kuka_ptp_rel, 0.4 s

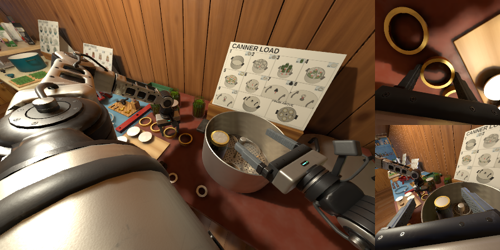R joints 56 36 -77 123 -142 19 24, 373 98 254, 26 95 -17, 96 -27 0, 105. L joints 82 86 -116 100 82 -56 82, 324 467 16, 1 0 -100, -90 43 -1, 72. Torso joints 425. Base. Head 49 45. Camera 94 61 521, 47 53 -70, 75 -66 0

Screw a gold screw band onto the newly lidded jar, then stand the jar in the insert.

R: PTP_REL {A1 -0.03, A2 0.03, A3 0.02, A4 0.05, A5 -0.03, A6 0.01, A7 0.00}
L: PTP_REL {A1 1.72, A2 2.17, A3 2.17, A4 2.16, A5 0.19, A6 -3.91, A7 1.56}
L: GRIP(61.5)
